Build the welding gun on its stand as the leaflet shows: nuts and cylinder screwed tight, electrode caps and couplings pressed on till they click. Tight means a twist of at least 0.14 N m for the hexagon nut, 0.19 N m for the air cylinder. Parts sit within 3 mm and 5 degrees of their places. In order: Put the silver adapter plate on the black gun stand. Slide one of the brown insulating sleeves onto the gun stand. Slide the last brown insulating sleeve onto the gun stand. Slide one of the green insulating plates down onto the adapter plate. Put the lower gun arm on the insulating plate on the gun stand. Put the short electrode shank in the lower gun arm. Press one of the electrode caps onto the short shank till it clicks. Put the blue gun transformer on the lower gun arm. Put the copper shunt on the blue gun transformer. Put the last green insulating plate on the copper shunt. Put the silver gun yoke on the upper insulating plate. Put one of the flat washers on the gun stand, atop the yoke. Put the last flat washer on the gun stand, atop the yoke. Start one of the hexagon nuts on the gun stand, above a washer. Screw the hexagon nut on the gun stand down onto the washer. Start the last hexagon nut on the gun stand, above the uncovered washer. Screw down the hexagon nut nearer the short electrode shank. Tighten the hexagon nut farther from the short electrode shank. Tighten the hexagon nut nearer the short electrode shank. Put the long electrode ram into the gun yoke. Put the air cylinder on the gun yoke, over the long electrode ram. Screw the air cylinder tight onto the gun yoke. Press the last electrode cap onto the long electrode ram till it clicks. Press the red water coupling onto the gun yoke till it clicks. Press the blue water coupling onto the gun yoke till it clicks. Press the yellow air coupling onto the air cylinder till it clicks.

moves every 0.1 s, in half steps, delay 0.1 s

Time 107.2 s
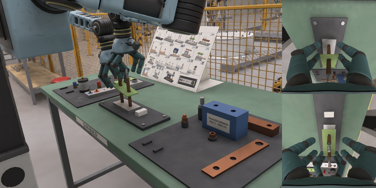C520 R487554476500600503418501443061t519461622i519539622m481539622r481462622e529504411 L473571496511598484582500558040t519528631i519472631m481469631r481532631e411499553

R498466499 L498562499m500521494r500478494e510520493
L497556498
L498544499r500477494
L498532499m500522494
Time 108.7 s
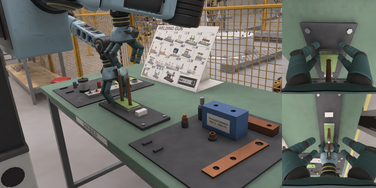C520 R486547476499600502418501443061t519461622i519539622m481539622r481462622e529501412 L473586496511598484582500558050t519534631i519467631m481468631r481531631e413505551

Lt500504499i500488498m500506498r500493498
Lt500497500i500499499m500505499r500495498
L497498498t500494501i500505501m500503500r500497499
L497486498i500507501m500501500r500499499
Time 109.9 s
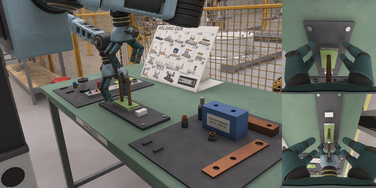C520 R487547476499600502418501443061t519461622i519539622m481539622r481462622e529501412 L473583496511598484582500558068t518542631i519457631m481460631r481539631e412503552

Rt500492505i500508505m500508505r500492505
Rt500482509i500518509m500518509r500482509
Rt500478508i500522508m500522508r500478508
Rt500481504i500519505m500519505r500481505
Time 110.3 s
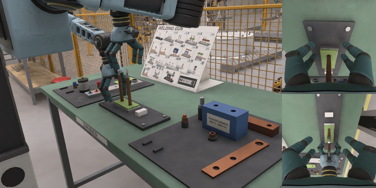C520 R487547476499600502418501443085t519449629i519550628m481550628r481450628e529501412 L473583496511598484582500558068t518542631i519457631m481458631r481542631e412503552

Rt500490501i500512501m500512501r500487501
Rt500496500i500506500m500506500r500494500
hold
hold
R529498484502500501500 L492488526502506501500
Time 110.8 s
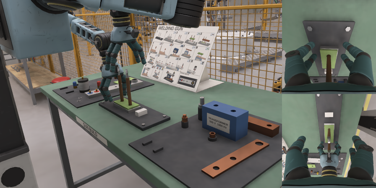C520 R487547476499600502418501443112t519434631i519566631m481566631r481434631e529501412 L473583496511598484582500558068t518542631i519457631m481458631r481542631e412503552

R561496469503500502500t500506500i500493500m500493500r500507500 L484478557503510502500t500495500i500506500m500506500r500495500
R601494451505498503500t500512500i500487500m500487500r500513500 L476464596506516502500t500489500i500512500m500512500r500489500
R626494440507498505500t500512500i500487500 L470456618508520503500t500489500i500512500m500512500r500488500
R641492433508498506500t500503500i500495501m500496501r500504501 L467448633509524504500t500488500i500512500m500512500r500488500
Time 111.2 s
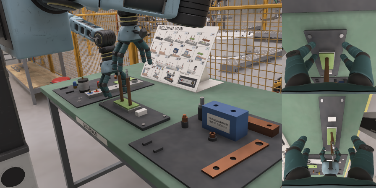C520 R493547474498600503418501443110t519437631i519563631m481563631r481437631e532501404 L471581502510598485584500555064t519540632i519460631m481460631r481540631e406500554

R646492429508500506500t500513502i500480502m500480502r500520502 L465446639509526504500t500489500i500512500m500511500r500488500
R647492430507500505500t500504501i500493501m500494501r500507501 L464446641509526504500t500493498i500510498m500511498r500489498
R647492430507500505500t500515500i500478500m500478500r500522500 L463448643509526504500t500495500i500504500m500504500r500496500
R647492430507498505500t500496498i500505498m500505498r500495498 L462448644511524505500t500493498i500508498m500509498r500491498e446466496
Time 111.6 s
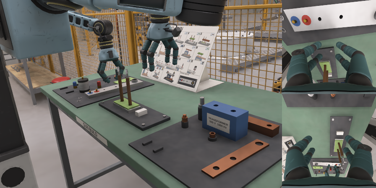C520 R519545462494599508419500442077t519452633i519545633m481546633r481455633e533498382 L465571528507599489591499541033t519524631i519475631m481476631r481525631e392492555

R647492430508498503500i500508498m500507498r500492498 L462446644511524505500t500485496i500520494m500520493r500480493
R650492430508500503500 L463446643511524505500t500497499i500505499m500505499r500495499
R649492431509500504500t500497500i500507499r500493499 L463446643510526503500t500505502i500496502m500494502r500505502
R649492431509500504500 L463446643510526503500t500509503
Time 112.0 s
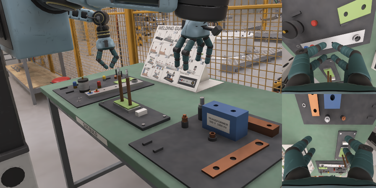C520 R545544450490599513419500441083t519449631i519548631m481549631r481451631e531495369 L459563552503600493596499527009t519513628i519488627m481490627r481511627e383487554

R643496432508500503500 L465448639511524505500r500508502
R630512437506500502500m500501500 L469456620509520504500
R610536448505500503500 L476464593508516503500m500499500
R577574464 L485478556506510502500i500499500
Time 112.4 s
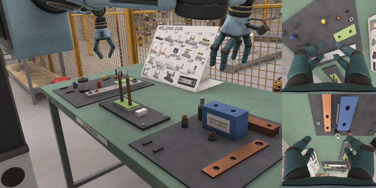C520 R569544439487598518419500441087t519448631i519551631m481551631r481449631e530494368 L453554576501600498599499513027t519522631i519479631m481478631r481521631e381486554

R545608478 L492488526
R520638489
R505648496 L497498500
R498634499
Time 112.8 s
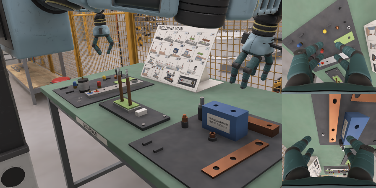C520 R580559434485597519419499441087t519448631i519551631m481551631r481449631e531499373 L452551583500600500600500509028t519522631i519478631m481478631r481522631e381485554

R494608501
R494568501
hold
R496510502501500498500
